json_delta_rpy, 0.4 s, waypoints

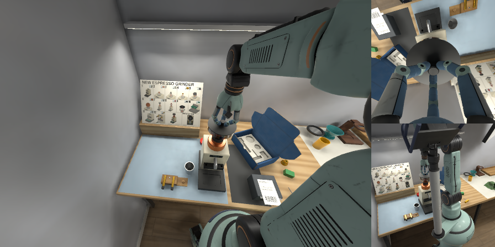R 356 -75 1180, 0 1 -100, 91 42 0, 18, tips 0 -15 146, 14 8 146, -16 10 146. Base. Camera 47 187 1557, 66 -20 -72, -29 -96 0

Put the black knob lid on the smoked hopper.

{"arm": {"position": {"x": 0.0, "y": 0.0, "z": -2.7}, "grip": 0.02, "thumb": {"thumb_x": 0.0, "thumb_y": 14.5, "thumb_z": -7.6}, "index": {"index_x": -18.3, "index_y": -11.0, "index_z": -11.3}, "middle": {"middle_x": 17.3, "middle_y": -10.5, "middle_z": -10.3}}, "base": {"forward": -0.2, "left": 0.0, "turn_left": 0.0}}
